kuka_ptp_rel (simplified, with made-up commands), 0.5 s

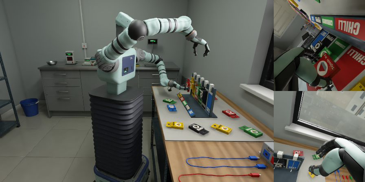R joints 123 45 -89 80 -103 70 -127, 566 12 431, 2 34 -94, 100 0 2, 34, tips 12 16 104, 18 63 105, 3 63 105. L joints 33 78 -74 122 -43 -66 55, 472 309 127, 91 42 2, -42 91 2, 51, tips 13 -8 105, 18 -71 105, 4 -71 105. Torso joints 300. Base. Camera 650 -1030 538, -41 85 -33, 90 43 0

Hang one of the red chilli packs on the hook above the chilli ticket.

R: PTP_REL {A1 0.01, A2 0.03, A3 0.00, A4 0.05, A5 -0.01, A6 0.00, A7 0.03}
L: PTP_REL {A1 2.76, A2 -1.38, A3 1.16, A4 -7.37, A5 -2.13, A6 6.13, A7 2.60}
L: GRIP(36.1)
